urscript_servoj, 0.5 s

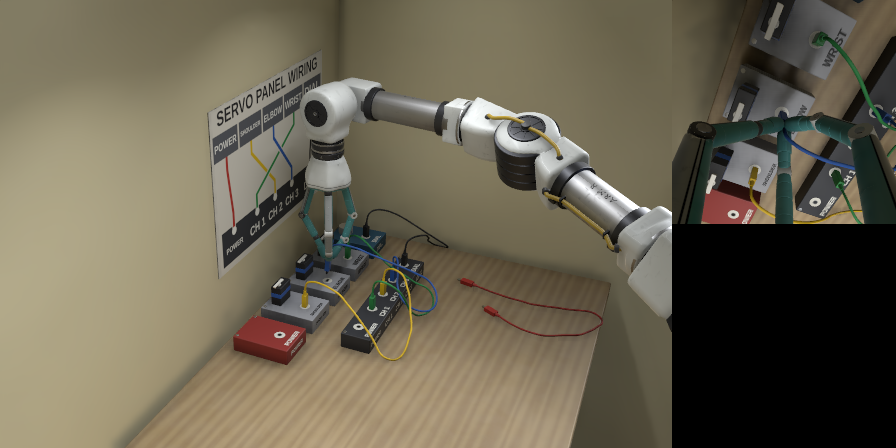R joints -53 129 51 35 -65 90 -4, 690 -584 848, -2 0 -100, -96 29 2, 1, tips 0 -7 199, 6 4 199, -6 4 199. Torso joints 165. Base. Camera 394 702 1587, 19 -87 -46, -98 -22 1
servoj([-0.9185, 2.2498, 0.8909, 0.6085, -1.1404, 1.5794, -0.0775])
rq_move(254)
set_thumb([0.000, -0.007, 0.199])
set_index([0.006, 0.004, 0.199])
set_middle([-0.006, 0.004, 0.199])
set_torso([0.165])
set_base([0.000, 0.000, 0.0000])

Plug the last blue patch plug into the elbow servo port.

servoj([-0.9194, 2.2444, 0.8831, 0.6282, -1.1339, 1.5669, 0.0205])
rq_move(255)
set_thumb([0.000, 0.005, 0.194])
set_index([-0.005, -0.003, 0.194])
set_middle([0.003, -0.006, 0.194])
